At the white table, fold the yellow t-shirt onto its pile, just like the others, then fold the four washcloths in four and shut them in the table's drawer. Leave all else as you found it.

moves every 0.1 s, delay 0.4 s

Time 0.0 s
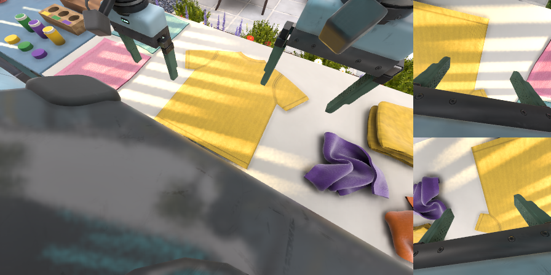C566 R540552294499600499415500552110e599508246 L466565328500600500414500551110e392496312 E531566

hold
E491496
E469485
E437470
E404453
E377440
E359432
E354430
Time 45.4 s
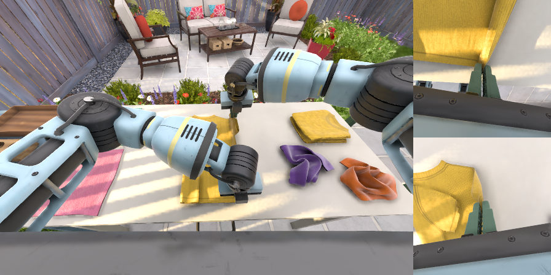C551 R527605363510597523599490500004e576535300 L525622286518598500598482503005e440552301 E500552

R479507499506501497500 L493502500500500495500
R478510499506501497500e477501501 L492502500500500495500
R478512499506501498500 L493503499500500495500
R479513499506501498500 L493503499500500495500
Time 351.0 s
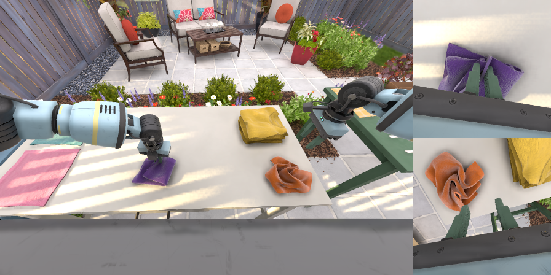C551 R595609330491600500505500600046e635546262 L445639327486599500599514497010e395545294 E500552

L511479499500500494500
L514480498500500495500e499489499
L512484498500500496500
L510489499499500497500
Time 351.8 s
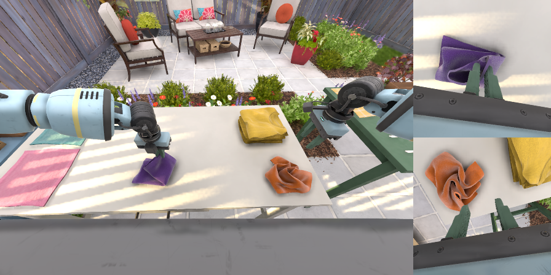C551 R595609330491600500505500600046e635546262 L452625326500600500600500497010e391538291 E500552

hold
L504495500
L508490499
L514486499
L518486498
L520489498500500501500
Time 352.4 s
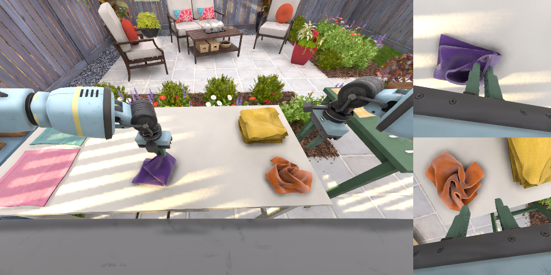C551 R595609330491600500505500600046e635545262 L452625326500600500600500497010e392538291 E500552

L520494498500500502500
L521499499501500504500
L523502499501500506500
L523505498500500506500
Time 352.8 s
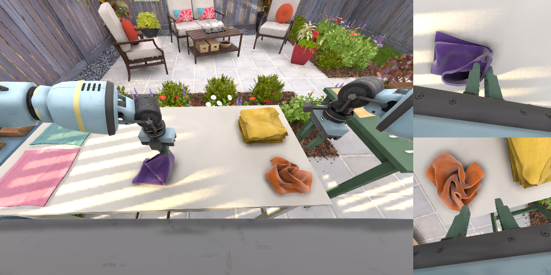C551 R595609330491600500505500600046e635545262 L459619325500600500600500497010e396536294 E500552

L523506498500500506500e534501512
L522507498500500506500e533500510
L520508499501500506500
L519511498501500505500
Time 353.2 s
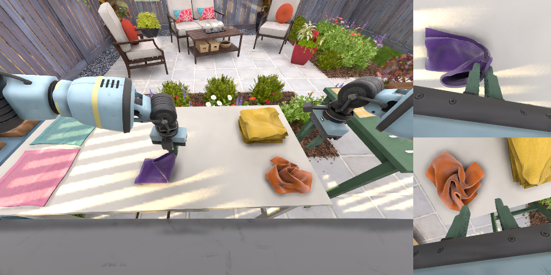C551 R595609330491600500505500600046e635545262 L468619325493600500600507497010e408536299 E500552

L518514498500500504500
L517517499500501504500
L516517499500501504500
L513515499501500504500
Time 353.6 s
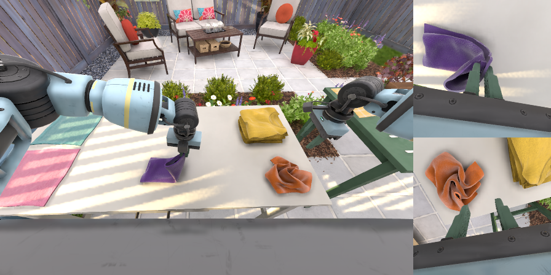C551 R595609330491600500505500600046e635546262 L478622324484599501599516497010e421537303 E500552

L508511499501500503500
L504507499500500501500
L501502500
hold
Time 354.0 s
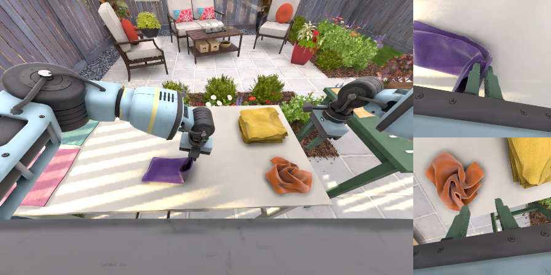C551 R595609330491600500505500600046e635545262 L485629323478598501597522496010e432542304 E500552

hold
hold
hold
L502504500500500502500
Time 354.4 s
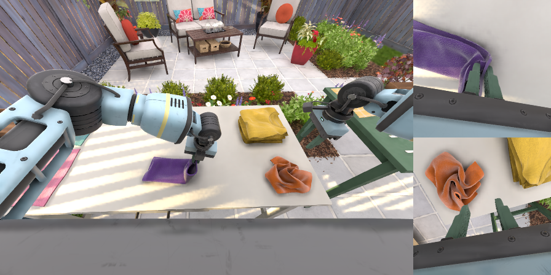C551 R595609330491600500505500600046e635545262 L487631323476597501597524497010e434543304 E500552

L505508500500500504500
L509511500500500506500
L510512500500500508500
L511513500501500508500
L511512500501500507500
L510509500500500505500
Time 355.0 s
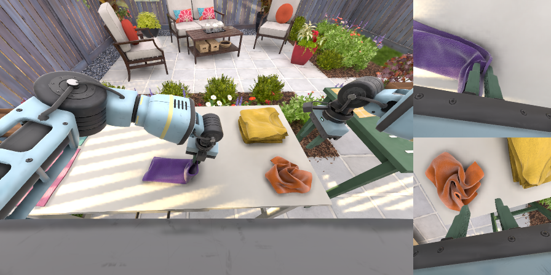C551 R595609330491600500505500600046e635546262 L488634323472596501596528497010e440546304 E500552

L509506500500500504508
L508503500
L507500500501500501513
L508498500
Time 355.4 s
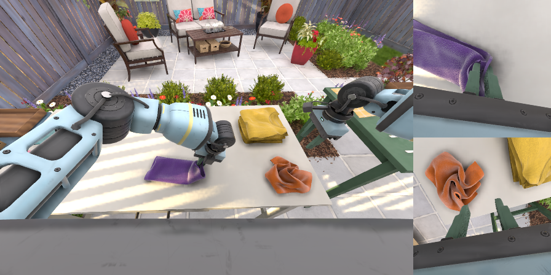C551 R595609330491600500505500600046e635546262 L493639323462592501592538497010e451551303 E500552

L510497500500500500506
L515496500
L519495500500500499503
L516492500500500497500
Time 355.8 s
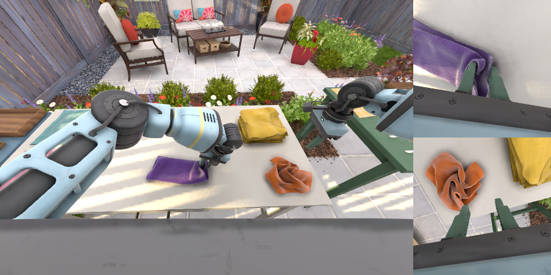C551 R595609330491600500505500600046e635545262 L496640323459591501591541497031e455552302 E500552

L509488500500500495500
L503481501500500493500
L500476501499500491500
L499476501499500492500
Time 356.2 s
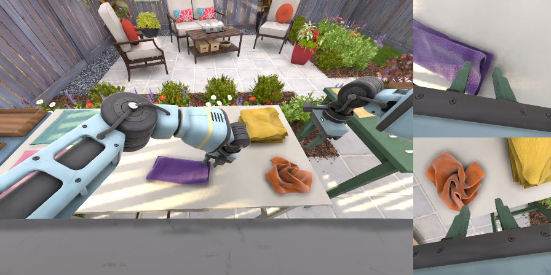C551 R595609330491600500505500600046e635546262 L503638323460592501592540497040e460552300 E500552

L499481501500500494500
L499489501
hold
hold
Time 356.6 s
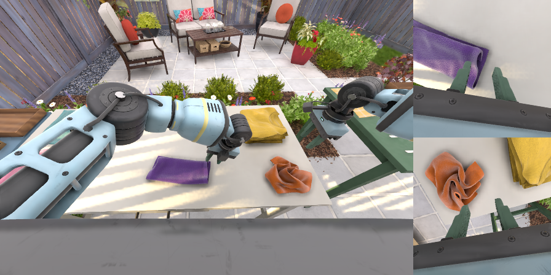C551 R595609330491600500505500600046e635545262 L504629324471596501596529497040e452546303 E500552

R496500500 L495499500500504499500
R490501499 L488497500500508498500
R483501498500500501500 L481494502501511497500
R478501498500500502497 L476493502501514496500e469485502
